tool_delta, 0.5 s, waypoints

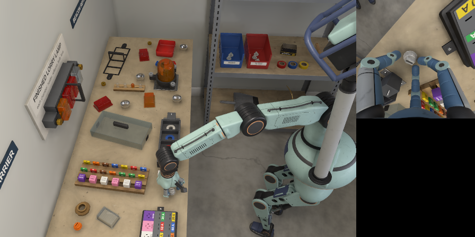R -40 1290 699, 0 100 1, -95 0 -30, 31, tips 0 -43 147, 12 7 147, -12 7 147. Base. Camera 1323, 0 76 65, 100 0 0

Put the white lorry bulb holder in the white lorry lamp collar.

R500500506500500500495t500507500i498499500m502499500
